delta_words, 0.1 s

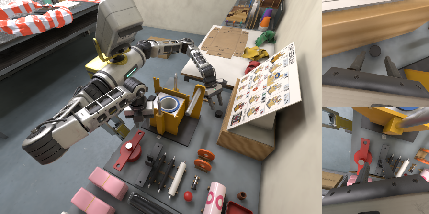R -105 550 396, 0 100 0, 100 0 2, 36. L 299 688 615, 31 81 -50, -84 -1 -54, 56. Base. Camera 749, -3 74 67, 100 5 0

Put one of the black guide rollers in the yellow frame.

R right 9 down 31 near 45 cw 8 L right 0 B500500500
